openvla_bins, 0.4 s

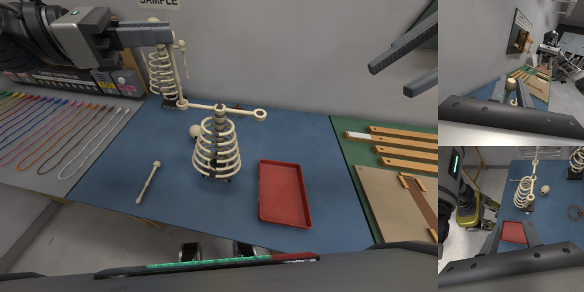R 230 -93 187, -64 54 55, -15 -79 60, 46. L -89 -182 234, 95 -22 22, 31 74 -59, 23. Base. Head -4 53. Camera 470, 0 -60 -80

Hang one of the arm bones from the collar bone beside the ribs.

128 128 128 128 128 128 106 128 158 167 128 128 128 0 128 128 128 128 128
